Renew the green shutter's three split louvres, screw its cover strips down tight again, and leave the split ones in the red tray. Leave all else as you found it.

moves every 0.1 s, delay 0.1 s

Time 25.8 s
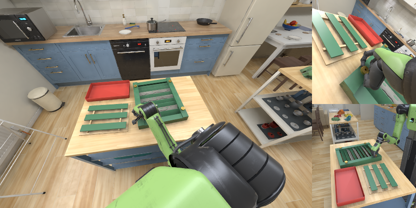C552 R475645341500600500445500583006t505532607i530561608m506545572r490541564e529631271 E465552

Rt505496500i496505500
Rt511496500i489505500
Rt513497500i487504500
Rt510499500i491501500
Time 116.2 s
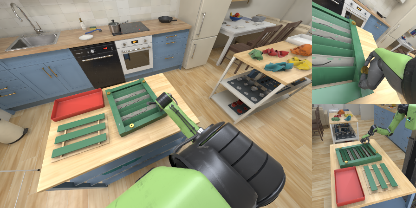C552 R510645362500600500511500599014t517527606i518568607m506543572r490541564e559623290 E465552

Rt499506499i501493499
hold
Rt497505499i502495498
Rt496505498i503494498
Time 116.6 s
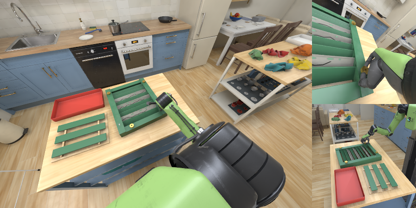C552 R510645362500600500511500599010t517530606i518565608m506543572r490541564e559623290 E465552

Rt495506498i504494498
Rt496506498i505493498
Rt496507498i504493498
Rt497508499i503493498
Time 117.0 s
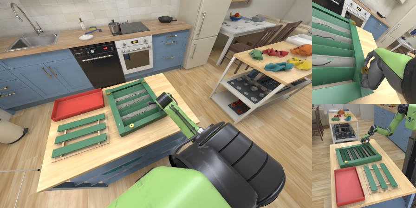C552 R510645362500600500511500599008t511530606i524563608m506543572r490541564e559623290 E465552

Rt497508499i501493498
Rt497502500i503499500
Rt496499500i504502500
Rt496497500i503504500
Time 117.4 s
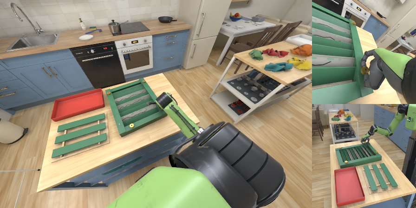C552 R510645362500600500511500599005t505533607i529561608m506543572r490541564e559623290 E465552

Rt499497500i500505500
Rt506496500i495505500
Rt512496500i490505500
Rt513497500i489504500
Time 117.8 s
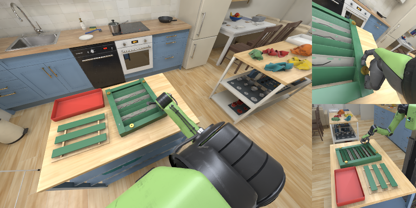C552 R510645362500600500511500599012t507528607i528567608m506543572r490541564e559623290 E465552

Rt508499499i492500499
Rt504503499i496496499
Rt501506499i499492499
Rt500507499i500492499
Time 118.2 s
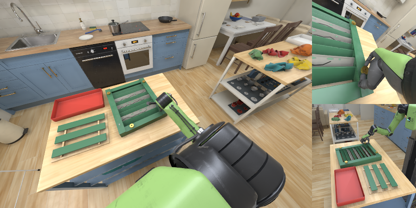C552 R510645362500600500511500599012t517528606i518567607m506543572r490541564e559623290 E465552

Rt499505499i501494499
Rt498505498i502495498
Rt497505498i504495498
Rt496506498i504494498
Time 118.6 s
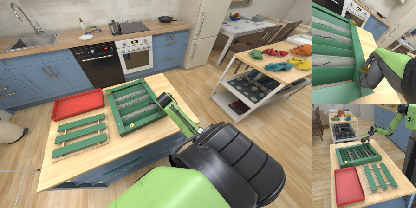C552 R510645362500600500511500599010t516530606i519565608m506543572r490541564e559623290 E465552

Rt495506498i504494498
Rt495507498i503493498
Rt496508498i503493498
Rt497508498i502493498
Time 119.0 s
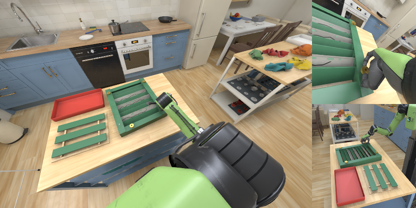C552 R510645362500600500511500599008t510531606i525563608m506543572r490541564e559623290 E465552

Rt499508498
Rt496500500i503501500
Rt496497500i504504500
Rt498496500i503505500
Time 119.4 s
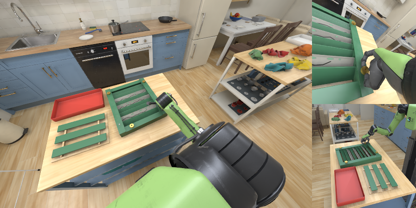C552 R510645362500600500511500599005t504533606i529561608m506543572r490541564e559623290 E465552

Rt504496500i498506500
Rt510496500i492505500
Rt513496500i488504500
Rt510498500i490501500
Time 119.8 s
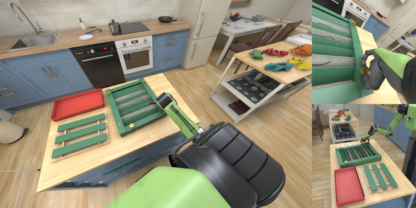C552 R510645362500600500511500599013t510528606i525568608m506543572r490541564e559623290 E465552

Rt505501499i494498499
Rt502505499i499494499
Rt500507499i500492499
Rt499506499i501493499
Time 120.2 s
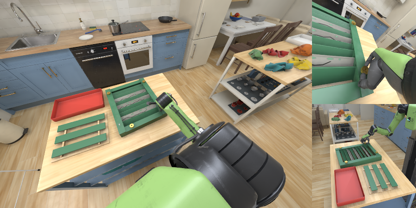C552 R510645362500600500511500599011t518529606i518566607m506543572r490541564e559623290 E465552

Rt498505499
Rt497505498i503495498
Rt496506498i504494498
Rt496506498i505494498
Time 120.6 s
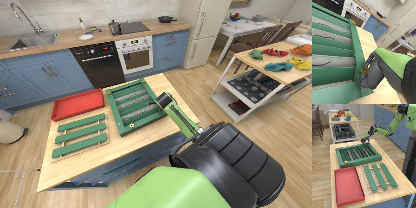C552 R510645362500600500511500599010t515530606i519565608m506543572r490541564e559623290 E465552

Rt496507498i504494498
Rt496507498i503493498
Rt497508498i502493498
Rt498508498i501493498
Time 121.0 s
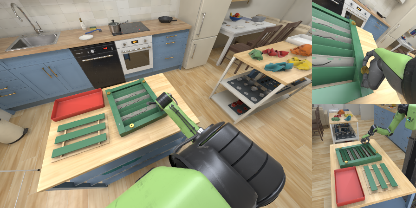C552 R510645362500600500511500599007t509531606i526562608m506543572r490541564e559623290 E465552

Rt497501500i503499500
Rt496498500i504503500
Rt496497500i503504500
Rt501497500i500505500
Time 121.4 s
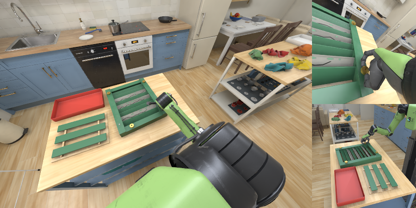C552 R510645362500600500511500599006t504532606i531562608m506543572r490541564e559623290 E465552

Rt507496500i493506500
Rt512496500i489506500
Rt512497500i489504500
Rt508500500i493499500
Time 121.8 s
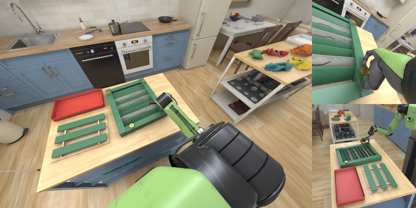C552 R510645362500600500511500599015t512527606i522569608m506543572r490541564e559623290 E465552

Rt503503499i497494499
Rt501507499i500491499
Rt499507499i501492499
hold
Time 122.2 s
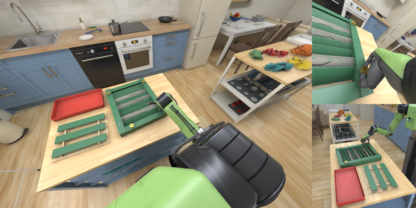C552 R510645362500600500511500599010t517529606i518565608m506543572r490541564e559623290 E465552

Rt498505498i502495498
Rt497505498i503495498
Rt496506498i504494497
Rt495507499i504494498
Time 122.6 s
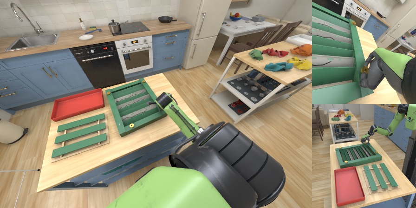C552 R510645362500600500511500599009t515530606i520564608m506543572r490541564e559623290 E465552

Rt496507498i504493498
Rt496508498i503493498
Ri502493498
Rt500506499i501495499
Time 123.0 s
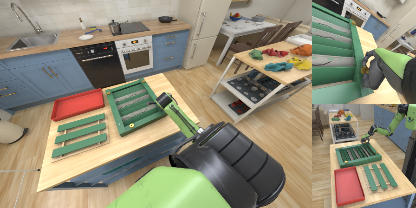C552 R510645362500600500511500599005t508532606i527561608m506543572r490541564e559623290 E465552

Rt499503499i501499499
Rt497498500i503503500
Rt496497500i503504500
Rt499496500i500505500
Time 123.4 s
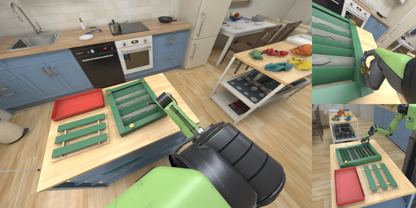C552 R510645362500600500511500599006t505532606i530562608m506543572r490541564e559623290 E465552

Rt506496500i495506500
Rt511496500i489506500
Rt513497500i489504500
Rt499500500i501499500
